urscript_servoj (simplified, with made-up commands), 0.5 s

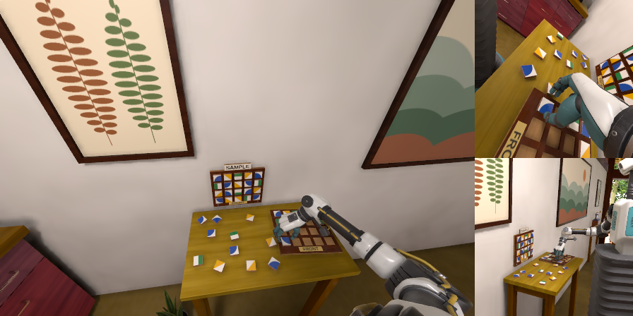R joints -3 56 93 90 -73 -69, 364 -424 53, 0 0 -100, 41 91 0, 44, tips 15 18 124, 24 76 125, 6 76 126, -10 41 61, -21 40 55. Torso joints 454. Base. Camera 72 -45 730, 77 -37 -52, -43 -90 0
servoj([-0.0551, 0.9806, 1.6182, 1.5714, -1.2706, -1.2067])
rq_move(139)
set_thumb([0.015, 0.018, 0.124])
set_index([0.024, 0.076, 0.125])
set_middle([0.006, 0.076, 0.126])
set_ring([-0.010, 0.041, 0.061])
set_little([-0.021, 0.040, 0.055])
set_torso([0.454])
set_base([0.000, 0.000, 0.0000])

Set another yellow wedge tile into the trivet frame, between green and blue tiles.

servoj([-0.1360, 0.8464, 1.9492, 1.3421, -1.2735, -0.9179])
rq_move(134)
set_thumb([0.015, 0.017, 0.124])
set_index([0.024, 0.077, 0.125])
set_middle([0.006, 0.077, 0.126])
set_ring([-0.010, 0.040, 0.065])
set_little([-0.021, 0.040, 0.058])
set_base([0.000, 0.000, 0.0001])
